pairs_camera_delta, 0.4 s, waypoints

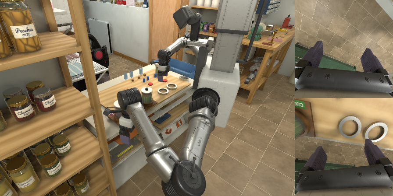R 116 -157 1308, -1 83 56, 40 -50 76, 94. L -67 146 740, 0 83 56, 38 -51 77, 94. Base. Camera 756, 0 -83 -56

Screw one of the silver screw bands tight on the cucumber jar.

R: position x=+90 y=+19 z=+134 rotation rx=+0.3 ry=-15.9 rz=-10.7 | L: position x=+0 y=+0 z=+0 rotation rx=-0.1 ry=+0.0 rz=+0.0 | base forward=+0 left=+0 turn_left=+0.0
